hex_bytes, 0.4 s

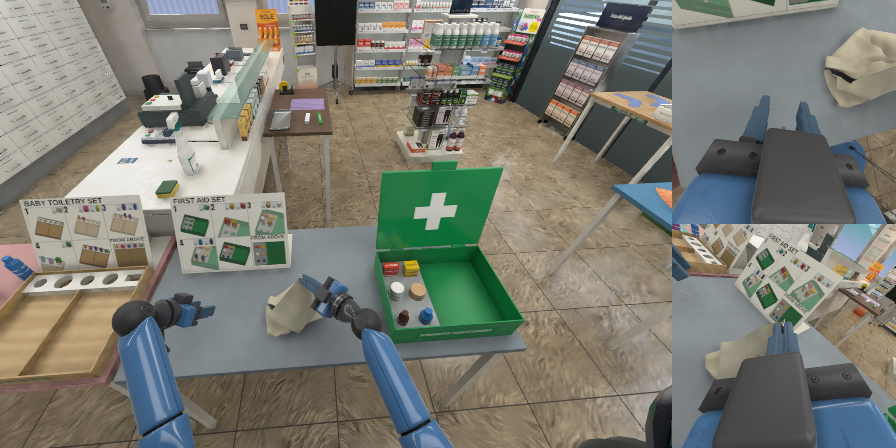R -86 657 465, -72 15 68, 52 -53 67, 3. L -388 719 409, 18 81 56, 95 0 -30, 40. Base. Camera 1649, 0 68 73, 100 0 0

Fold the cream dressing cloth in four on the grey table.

6DB7FF77C6A9601A73F6583880F84D86476874F935800800800
